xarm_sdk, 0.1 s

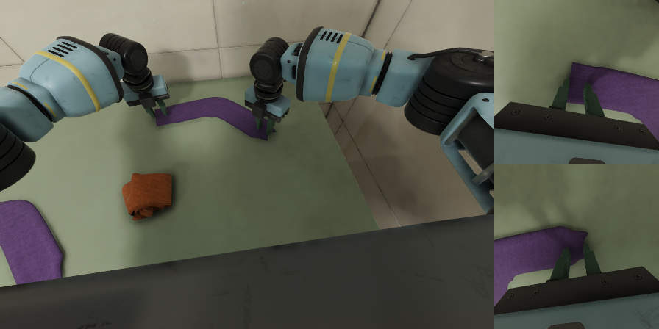R 590 -119 824, 1 -1 -100, -71 -71 0, 25. L 702 201 823, 18 2 -98, 17 -99 1, 27. Base. Head -8 58. Camera 188 -10 1281, 52 -7 -85, -14 -99 0
right.set_servo_cartesian([590.2, -119.2, 824.4, 179.8, -1.0, -45.1])
right.set_gripper_position(192)
left.set_servo_cartesian([702.2, 200.9, 823.4, 179.4, -10.3, 9.7])
left.set_gripper_position(210)
base.move(0.0, 0.0, 0.0)
head.move(-8.0, 58.1)

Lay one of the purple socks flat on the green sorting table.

right.set_servo_cartesian([590.2, -119.2, 822.4, 179.8, -1.0, -45.1])
left.set_servo_cartesian([702.2, 200.9, 821.4, 179.4, -10.3, 9.7])
base.move(0.1, 0.0, 0.0)
head.move(-7.9, 58.0)
